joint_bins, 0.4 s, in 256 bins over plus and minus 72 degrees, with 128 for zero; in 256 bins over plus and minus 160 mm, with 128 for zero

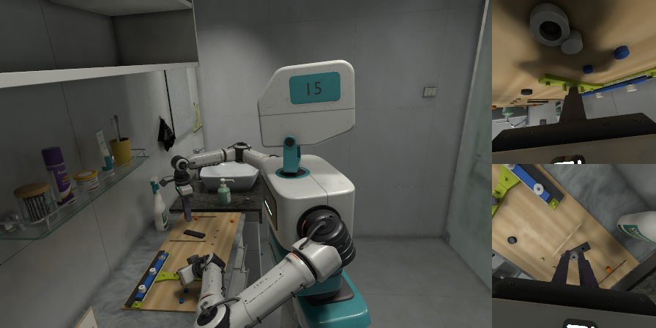R joints 88 73 -85 98 -90 94 7, 439 -422 112, 0 0 -100, 32 -95 0, 21. L joints 68 19 -101 106 14 -41 65, 458 -149 35, 48 -69 -54, 82 57 0, 0. Torso joints 381. Base. Camera 296 804 765, -11 -94 -33, -99 13 -7

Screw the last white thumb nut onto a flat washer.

129 100 128 116 127 128 93 26 128 128 128 128 128 128 128 0 128 128 128 128
